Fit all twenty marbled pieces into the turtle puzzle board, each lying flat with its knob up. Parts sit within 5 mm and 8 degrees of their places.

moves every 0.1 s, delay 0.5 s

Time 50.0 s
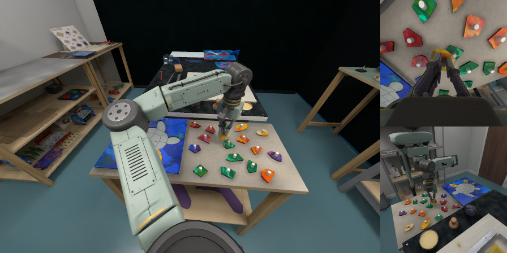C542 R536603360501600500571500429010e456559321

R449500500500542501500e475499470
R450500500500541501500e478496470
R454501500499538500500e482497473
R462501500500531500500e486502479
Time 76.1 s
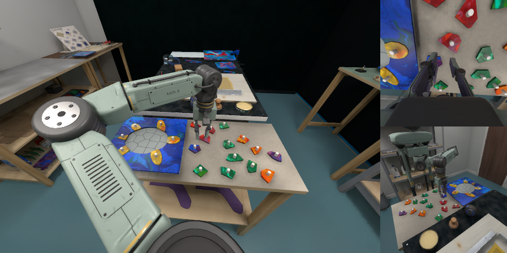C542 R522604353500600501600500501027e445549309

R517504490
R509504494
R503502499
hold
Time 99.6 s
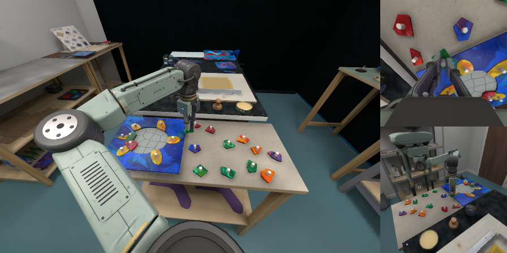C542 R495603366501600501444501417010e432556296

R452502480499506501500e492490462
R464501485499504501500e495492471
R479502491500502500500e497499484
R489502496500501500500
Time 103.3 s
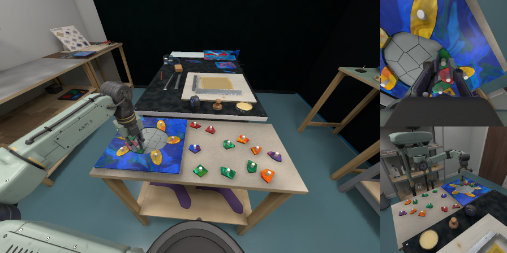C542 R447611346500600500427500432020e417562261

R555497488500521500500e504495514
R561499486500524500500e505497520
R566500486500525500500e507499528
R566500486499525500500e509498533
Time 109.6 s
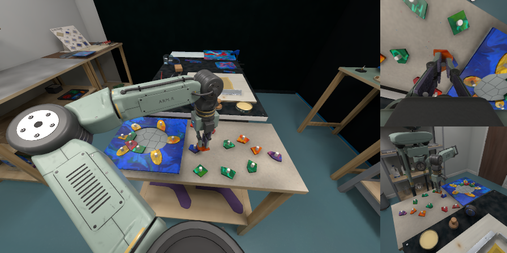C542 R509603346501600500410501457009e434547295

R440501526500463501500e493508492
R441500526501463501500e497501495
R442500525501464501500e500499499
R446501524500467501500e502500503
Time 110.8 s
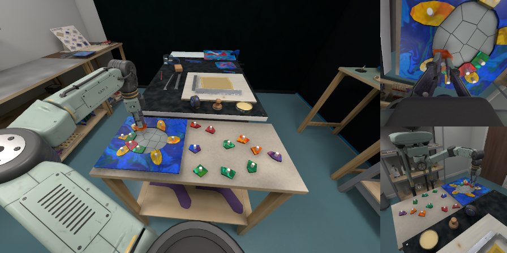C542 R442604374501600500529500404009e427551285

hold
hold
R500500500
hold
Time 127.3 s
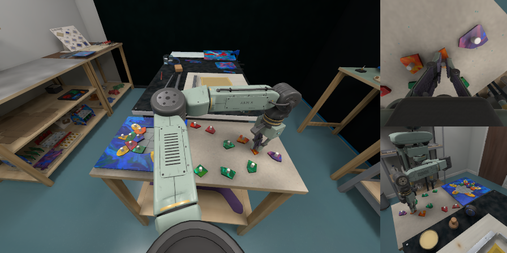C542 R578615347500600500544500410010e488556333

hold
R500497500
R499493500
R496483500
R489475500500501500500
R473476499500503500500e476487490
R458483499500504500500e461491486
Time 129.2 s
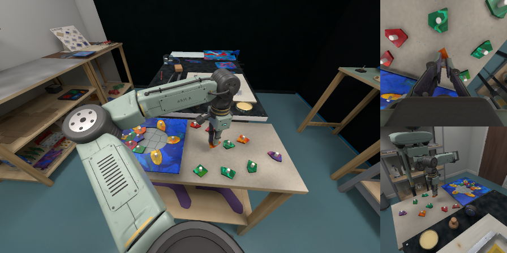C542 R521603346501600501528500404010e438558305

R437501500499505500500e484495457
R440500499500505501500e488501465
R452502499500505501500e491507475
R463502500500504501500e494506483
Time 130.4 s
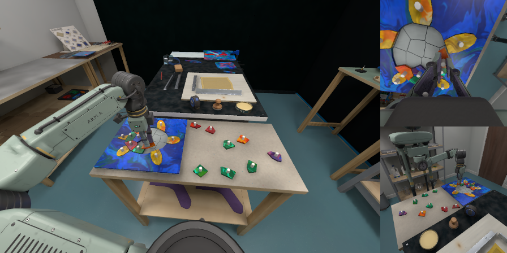C542 R458605346501600500509500400010e418561266

hold
R500504500500501500500
R500508500500502500500
R500512500
R500513500
R500512500
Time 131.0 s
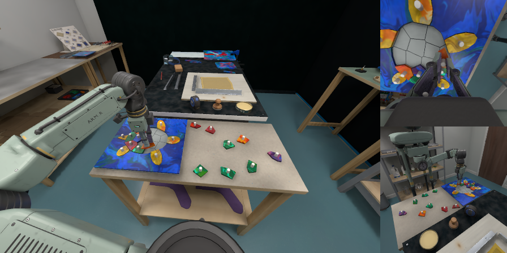C542 R458605346500600500509500400010e418561267

R500509500
R499507499
R499505498
R499503498
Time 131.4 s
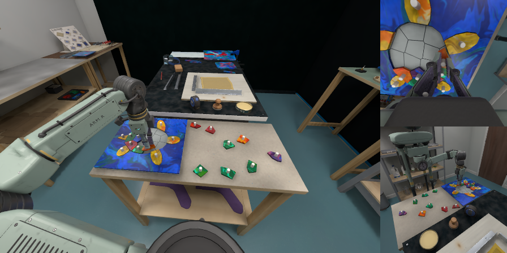C542 R458610346500600500507500400010e417564267

hold
hold
hold
R500500500500500500511
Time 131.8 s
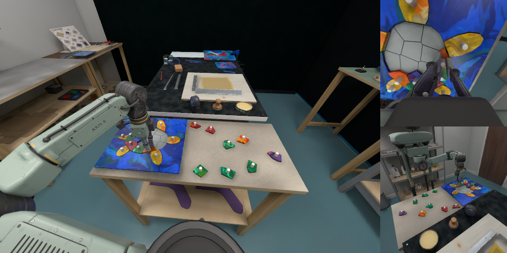C542 R458613345500600500507500400010e417566266

hold
hold
hold
hold
hold
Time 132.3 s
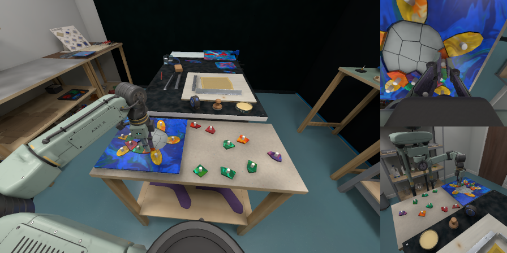C542 R458613345500600500507500400011e417566266

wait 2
R500499500
R500497500
R500492500e501494500
R500487500e502489500
R502485500500500500506
R506487498
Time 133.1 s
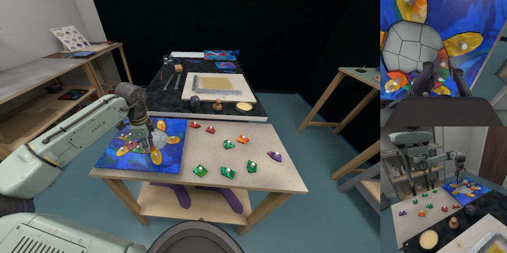C542 R458613345500600500507500400021e417566266

R516490495
R531493491
R544496487e505491512
R554498484e507487516
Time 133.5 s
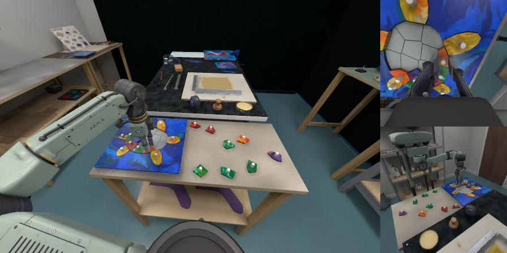C542 R458608345500600500507500400021e417562266

R559498482e509487521
R559499482e511489526
R560500481e515488531
R561501481e519484534
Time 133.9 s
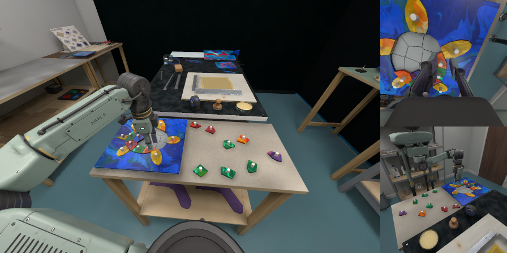C542 R470604341500600500507500400027e419560269

R561500481e523482536
R559500482e527483537
R558501483e530494543
R556502484e533503547
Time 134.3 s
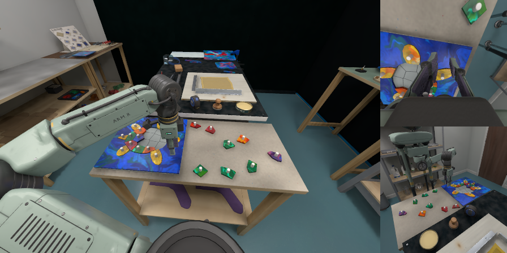C542 R495604333499600500507501400027e424554280

R550503485
R540504487
R527504492
R514503496e511504512
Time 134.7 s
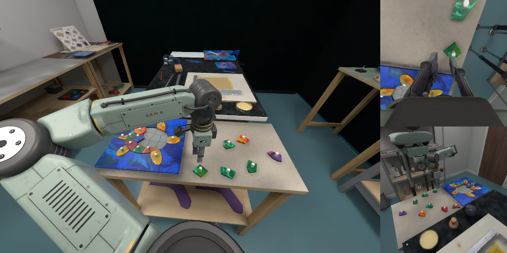C542 R518604326499600501507501400027e436547296

R506502499e504511509
Re500514507
R500501500
hold
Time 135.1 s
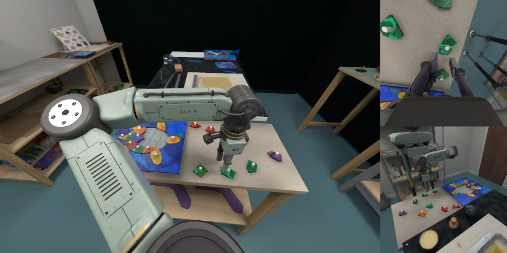C542 R537605320499600500507500400027e448546310

hold
hold
hold
hold
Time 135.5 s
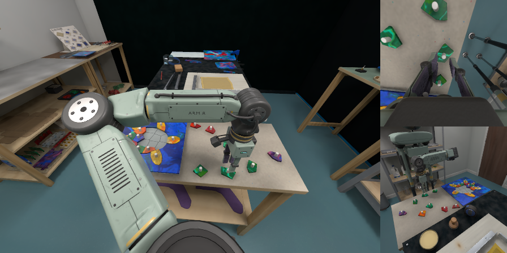C542 R540606320500600500507500400027e449550313

R501504500
R501508500
R501515500
R500519500
R500516500
R500510500500500500481
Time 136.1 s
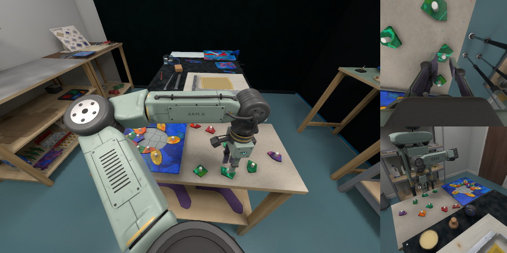C542 R540608320500600500507500400027e449551313

R500506500
hold
hold
hold
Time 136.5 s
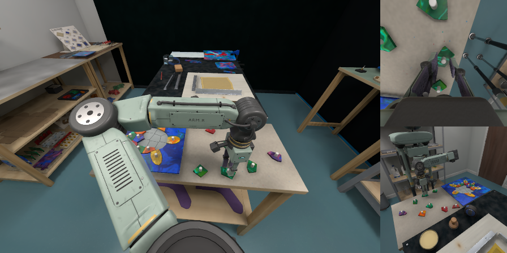C542 R540614320500600500507500400027e449554314

hold
hold
R500500500500500500497
hold
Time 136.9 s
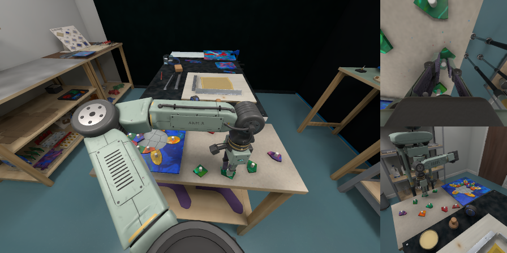C542 R540615320500600500507500400010e449555315

hold
hold
hold
hold
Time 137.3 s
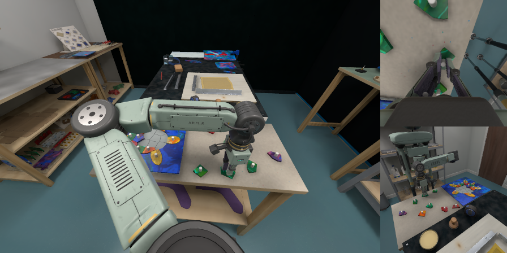C542 R540615320500600500507500400010e449555315

R500497500
R500493500
R497483502
R491476506500499500500
R478476515500498500500
R465482524500496500500e475501476
R455491530500495500500e470506471
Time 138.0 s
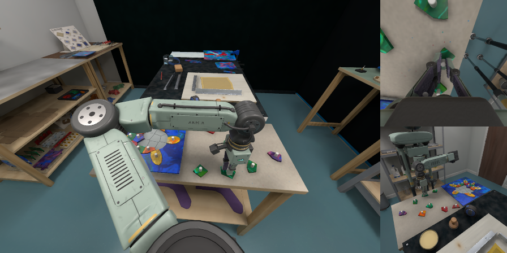C542 R540614320500600500507500400010e449554314

R449496534500495500500e471511471
R446499536500494501500e474513473
R445500537500494501500e479512476
R446501537500494501500e483509479
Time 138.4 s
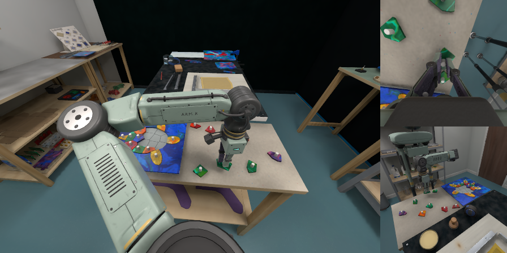C542 R531605326501600500511500401009e442553308

R445500538500494501500e486508482
R447501536501495501500e492493483
R446501537501494501500e495487485
R445500537501494501500e497493491
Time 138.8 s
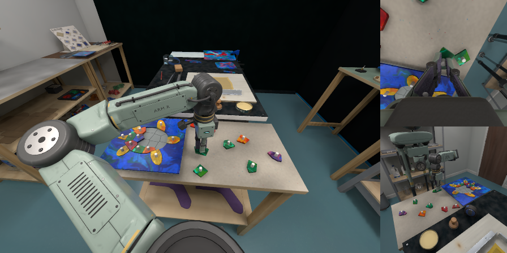C542 R509603341501600500519500402009e431558296

R445500537501494501500e499501499
R448501537501494501500e501504504
R452501533500495501500e504502508
R460502528501496501500e504502508
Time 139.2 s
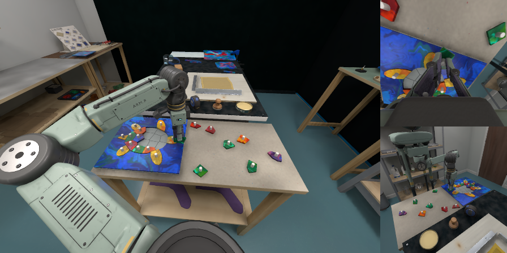C542 R485604356501600500527499404009e427557289

R470502521501497501500e504502508
R483502514501498501500e503501505
R493502507
hold
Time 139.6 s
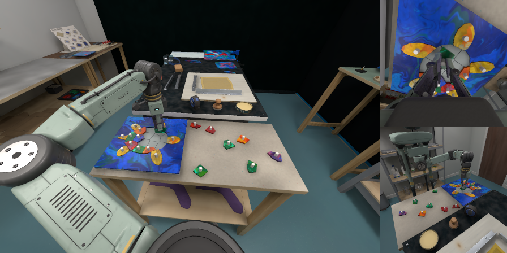C542 R463604371501600499535499406009e427559290

R500501501
hold
hold
hold
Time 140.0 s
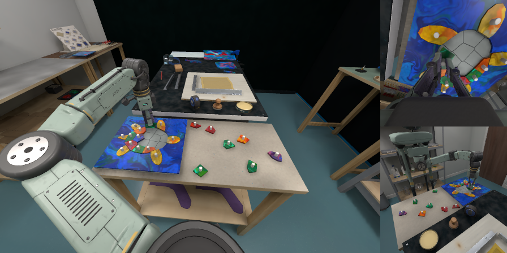C542 R454604378500600500538500408009e429559292

hold
hold
R500501500500502500500
R500502499500505500500
R500504499500506500500
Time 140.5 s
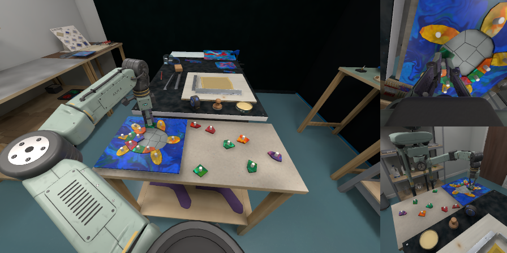C542 R454605378500600500538500408009e429559292

R500506500500504500500
R500510500500502500500
R501513500
R500512500
R500509500
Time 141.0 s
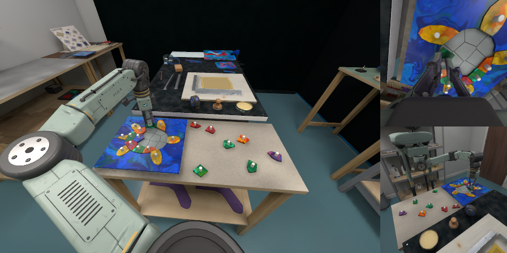C542 R454606378500600500532500405009e428560292

R499506501500499500500
R499505501
R499503501500499500500
hold
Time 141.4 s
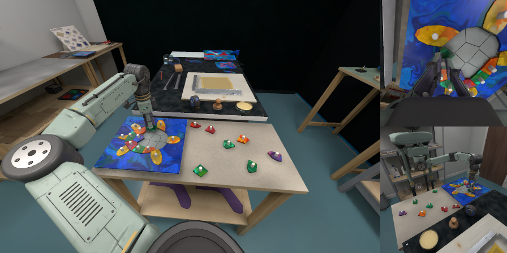C542 R454610378500600500531500405009e428563292

hold
hold
R500501500500500500511
hold
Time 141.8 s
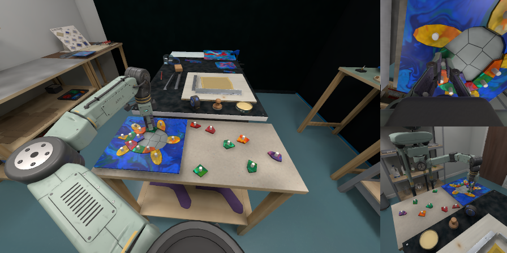C542 R454612378500600500533500405009e428564292

hold
hold
hold
hold
hold
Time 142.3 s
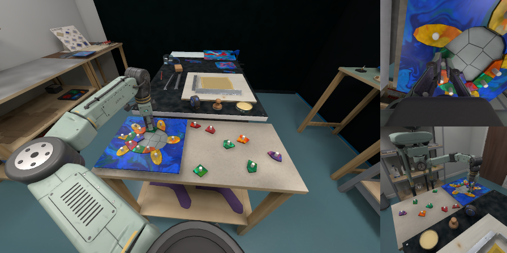C542 R454613378500600500533500405014e427564292

hold
R500498500
R500496500
R500492500e501492499
R500487500
R502485500500500500507
R506487501500501500500
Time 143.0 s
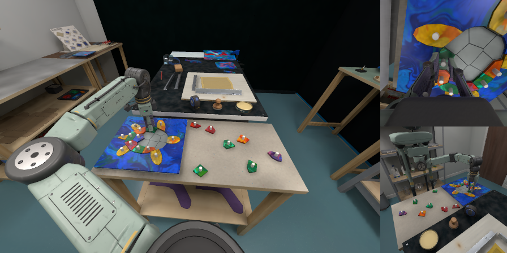C542 R454612378500600500533500405020e428564292

R518490501500503500500
R535493501500506500500
R550495502500508500500e512495516
R560498503500510500500e517494522
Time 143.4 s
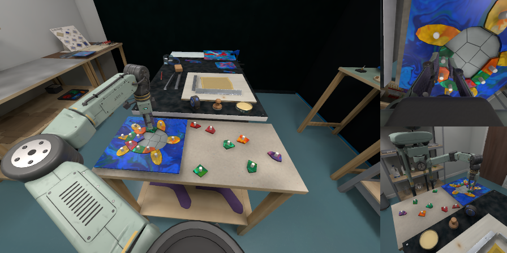C542 R454608378500600500532500405020e428561293

R565499503500511500500e520496525
R567500502500511500500e523497527
R565500502500510499500e526497528
R566500502500511499500e529499529
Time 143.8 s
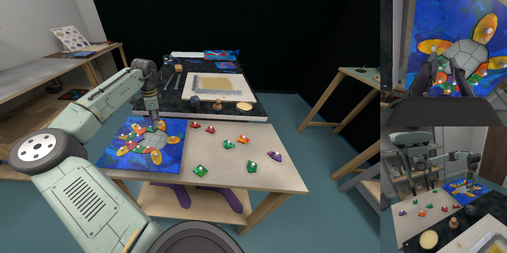C542 R470604379500600500523500403027e431559297

R564501502500511500500e532500529
R563502502500510500500e535501529
R555503502500509499500e532500524
R544504502500507499500
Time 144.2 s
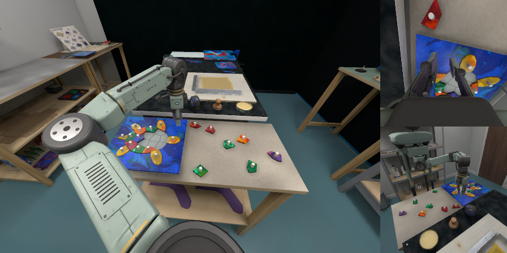C542 R495604380500600500509500400027e441557308

R528504501500505499500
R515503501
R506502501
hold
